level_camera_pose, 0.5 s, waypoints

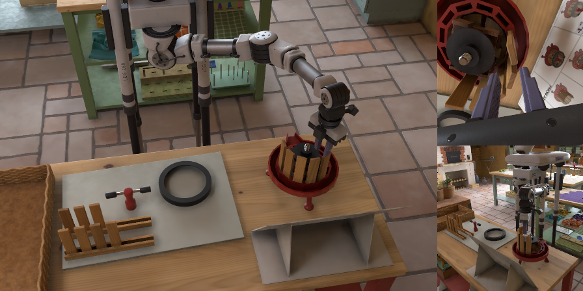R 330 1184 1059, 0 100 0, 63 0 -77, 26. Base. Camera 1439, 0 74 67, 100 0 0
R582796515500600500563500423026 B500500500

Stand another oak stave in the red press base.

R548795503500600500555500417033
